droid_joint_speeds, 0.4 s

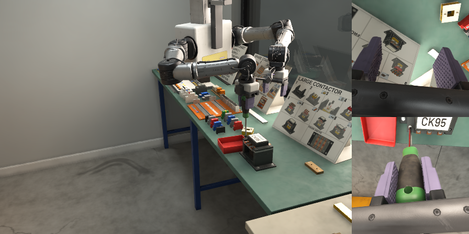R joints 87 49 -82 90 88 -96 140, 575 -309 256, 0 0 -100, 99 -16 0, 32. L joints 102 -3 -106 65 109 -77 -18, 573 -106 258, 1 -6 -100, -99 -13 0, 75. Torso joints 390. Base. Camera 1372 -1294 763, -73 55 -40, 63 78 -7

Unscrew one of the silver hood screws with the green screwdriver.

[0.04, -0.01, -0.06, -0.02, 0.03, 0.03, -2.13, 1.00, 0.00, 0.00, 0.00, 0.01, 0.00, 0.00, 0.00, 0.21, -0.002, 0.000, 0.000, 0.000]
